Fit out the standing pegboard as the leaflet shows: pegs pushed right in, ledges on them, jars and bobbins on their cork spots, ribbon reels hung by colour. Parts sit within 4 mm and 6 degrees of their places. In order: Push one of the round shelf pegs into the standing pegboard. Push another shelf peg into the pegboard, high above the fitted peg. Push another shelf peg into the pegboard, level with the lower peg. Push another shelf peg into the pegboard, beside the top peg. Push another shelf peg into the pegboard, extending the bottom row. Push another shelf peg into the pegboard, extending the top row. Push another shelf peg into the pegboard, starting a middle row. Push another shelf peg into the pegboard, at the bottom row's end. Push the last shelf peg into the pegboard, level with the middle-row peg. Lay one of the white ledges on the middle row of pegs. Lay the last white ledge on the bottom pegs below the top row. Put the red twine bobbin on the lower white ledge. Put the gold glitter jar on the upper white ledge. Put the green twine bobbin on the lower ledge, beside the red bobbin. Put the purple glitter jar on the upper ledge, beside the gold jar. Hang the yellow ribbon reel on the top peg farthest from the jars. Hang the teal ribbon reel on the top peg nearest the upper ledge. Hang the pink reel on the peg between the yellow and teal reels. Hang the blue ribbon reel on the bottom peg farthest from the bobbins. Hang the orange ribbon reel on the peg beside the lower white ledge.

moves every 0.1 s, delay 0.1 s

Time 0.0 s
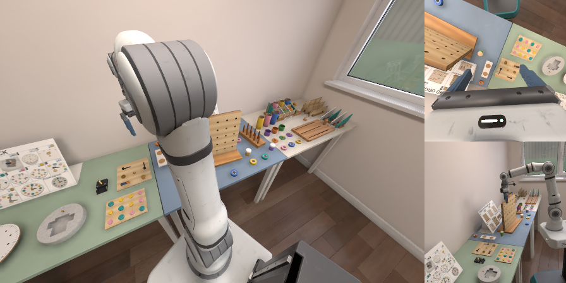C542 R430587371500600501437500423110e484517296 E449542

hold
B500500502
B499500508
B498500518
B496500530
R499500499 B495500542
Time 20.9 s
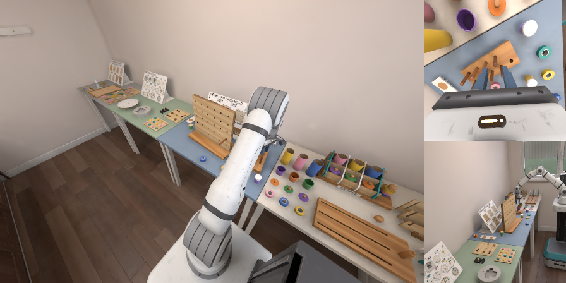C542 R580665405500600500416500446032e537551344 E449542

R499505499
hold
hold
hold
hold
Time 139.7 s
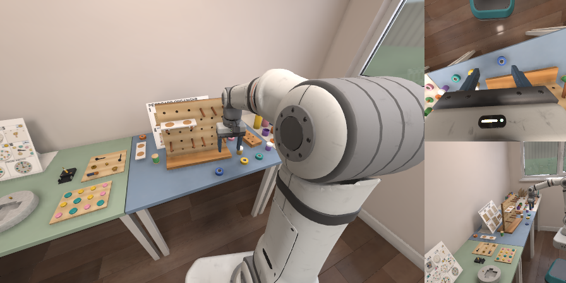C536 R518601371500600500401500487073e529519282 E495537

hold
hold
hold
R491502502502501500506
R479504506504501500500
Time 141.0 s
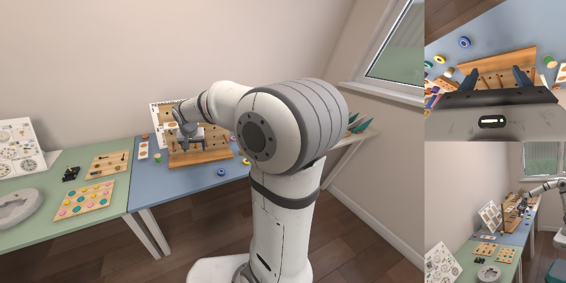C536 R469609384505594535400507498079e515522290 E495537

R436509514514501499500
R435508516513500500500
R436508519512498500500
R437508523512497500500
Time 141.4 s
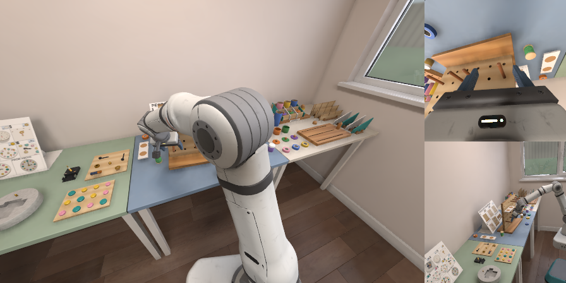C536 R442612391507585552400509499079e499528299 E495537

R439508527511497500500
R440508530509496500500
R442509534507494501500
R444509538506493501500
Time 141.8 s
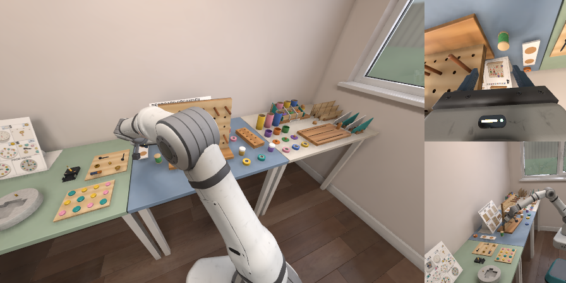C536 R416616403504578562401509495079e481542309 E495537

R447511542504492502500
R449514544503490503500
R454519544501488504500
R458524540499487505500
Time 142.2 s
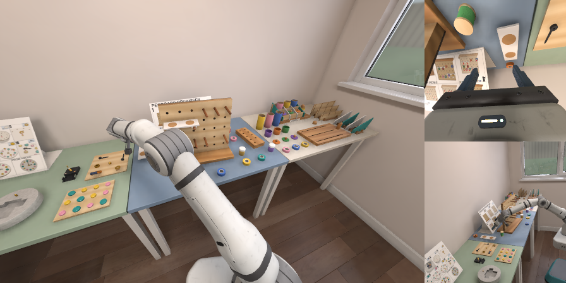C536 R394622421492576565402506481079e468563322 E495537

R469529531498488505500
R481529521499491504500
R491521510500495503500
R497513504500498501500
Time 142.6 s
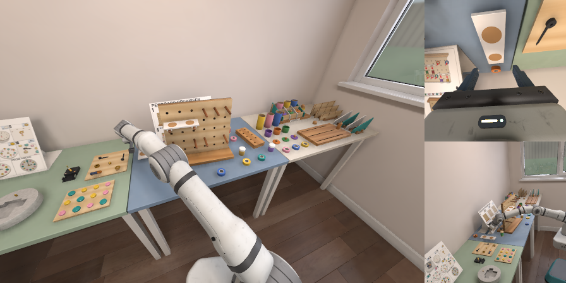C536 R385633430480577561405500469079e463580330 E495537

R500506501
hold
hold
hold
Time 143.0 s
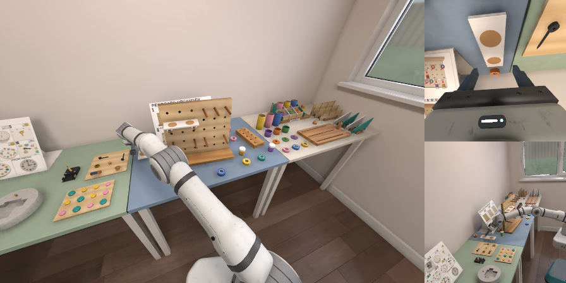C536 R384635431480577561405500468079e463580331 E495537

hold
R501503501
R501507502
R502513502
R502518502
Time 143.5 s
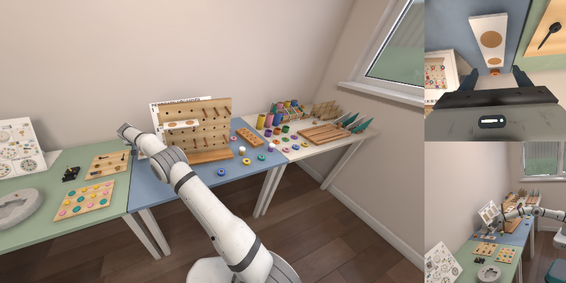C536 R385637431480577561405500468079e463581331 E495537

R501520501500500501500
R500520501
R500518500
R500514499
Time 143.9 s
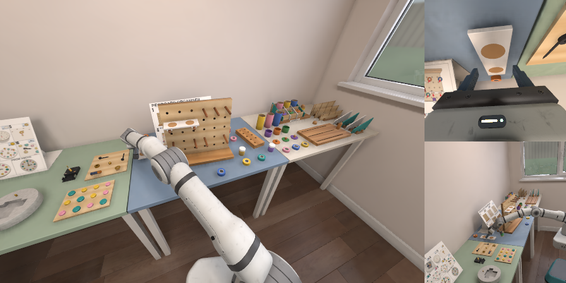C536 R385646432479577561405499469079e463584332 E495537

R500508499
R500504500
hold
hold
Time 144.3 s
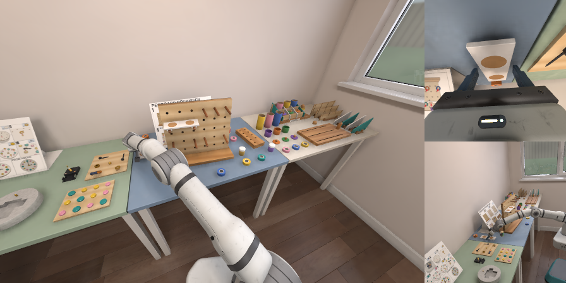C536 R385649432479576561405499468079e462585332 E495537

R501500500500500500460
R500500500500500500460
R500500500500500500460
R500500499500500500460
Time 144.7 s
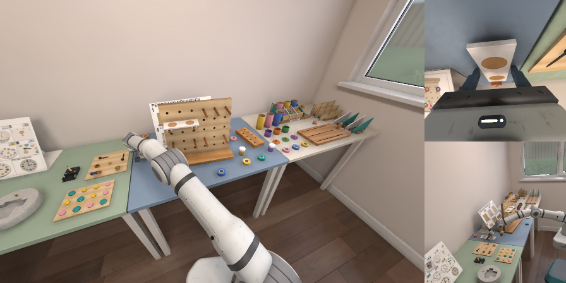C536 R385649432479576561405499468062e462585332 E495537

R500499499500500500460
R500499500500500500490
R500499500500500500490
R501500500500500500490
hold
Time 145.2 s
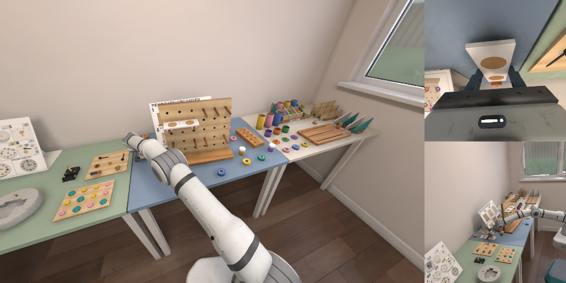C536 R385649432479576561405499468058e463585332 E495537

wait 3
R500495500
R500490499
R501482497500499499500
R503476494500498499500
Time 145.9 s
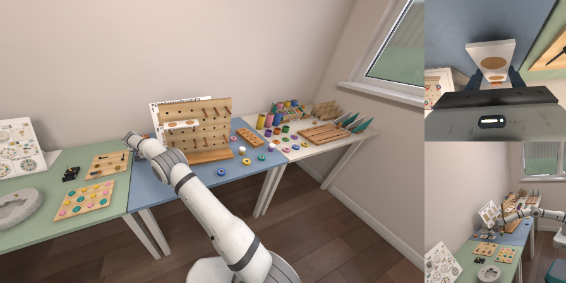C536 R385647431479577561405500468058e463583332 E495537

R510470483499494497500
R517466472499490495500
R524465460499487493500
R529468452498484492500
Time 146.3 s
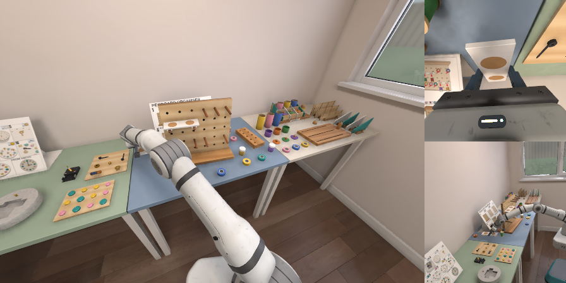C536 R390633423477578558409505458058e470562324 E495537

R532472448497483492500
R535475447496482493500
R539481449496482494500
R544484452496481494500
